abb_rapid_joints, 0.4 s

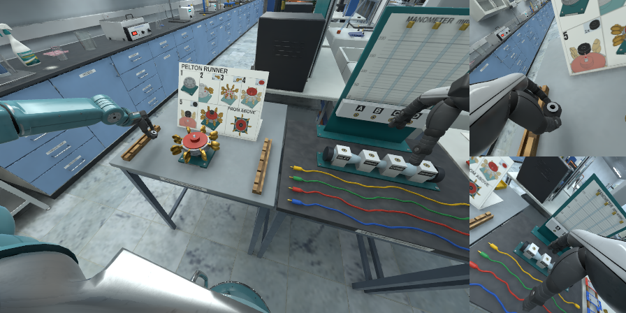R joints 104 53 -73 117 72 -92 60, 497 -222 1147, 0 0 -100, 100 0 0, 96, tips 15 -12 123, 21 106 124, 4 106 125. L joints 107 77 -123 83 68 -34 64, 535 551 920, 13 -18 -97, -81 -59 0, 18, tips 16 -26 124, 16 -74 125, 6 -44 65. Torso joints 313. Base. Camera 141 27 1367, 64 23 -74, 34 -94 0
T_ROB_R: MoveAbsJ [104.4,53.3,-72.6,116.7,71.6,-91.6,60.5], vmax, fine, tool0;
T_ROB_R: g_MoveTo 96.0;
T_ROB_R: Set_thumb [15.1,-12.0,123.1];
T_ROB_R: Set_index [21.2,105.6,124.3];
T_ROB_R: Set_middle [4.1,106.3,125.3];
T_ROB_L: MoveAbsJ [107.1,76.9,-123.2,83.2,67.9,-33.8,63.6], vmax, fine, tool0;
T_ROB_L: g_MoveTo 17.7;
T_ROB_L: Set_thumb [15.8,-26.3,124.3];
T_ROB_L: Set_index [15.5,-73.7,125.1];
T_ROB_L: Set_middle [6.3,-44.3,65.3];
Set_torso [312.6];
Set_base [0.0,0.0,0.0];

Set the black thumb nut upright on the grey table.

T_ROB_R: Set_thumb [15.0,-12.0,123.1];
T_ROB_L: MoveAbsJ [109.9,79.9,-123.7,92.4,57.3,-45.1,57.1], vmax, fine, tool0;
T_ROB_L: g_MoveTo 2.8;
T_ROB_L: Set_thumb [16.2,-31.5,123.1];
T_ROB_L: Set_index [16.0,-68.6,124.3];
T_ROB_L: Set_middle [6.3,-44.4,65.4];
Set_base [0.0,0.2,0.0];
